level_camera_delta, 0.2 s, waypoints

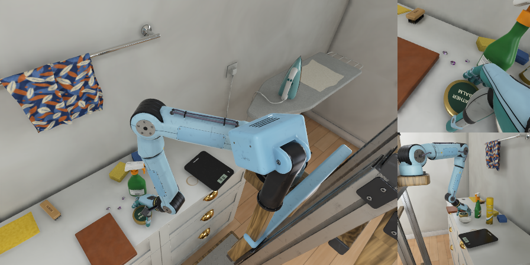R -186 1112 588, -29 94 -18, -64 -5 77, 94, tips 15 -8 124, 21 102 125, 3 101 125, -13 101 122, -28 100 105. Camera 1137, 4 70 71, 100 -6 0

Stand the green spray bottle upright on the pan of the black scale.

R501490500500500500502t500497499i500502500m501503500r500504500l500503498
